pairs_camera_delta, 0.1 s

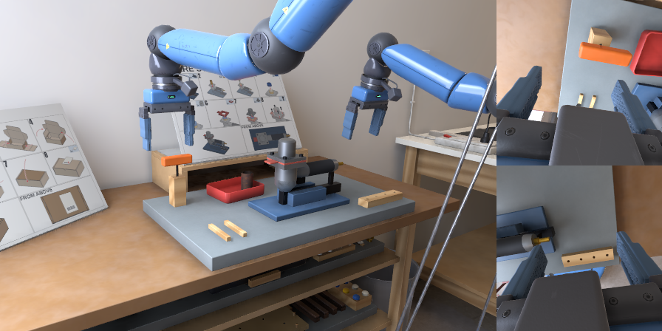R 305 -91 1166, -13 90 42, 84 -13 53, 94. L -186 -54 1007, -2 97 26, 84 -13 53, 94. Base. Camera 419, 2 -96 -27

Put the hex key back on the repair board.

R: position x=+0 y=+0 z=+0 | L: position x=-3 y=+2 z=-16 rotation rx=+0.4 ry=-0.1 rz=+0.4 | base forward=+0 left=+0 turn_left=+0.0
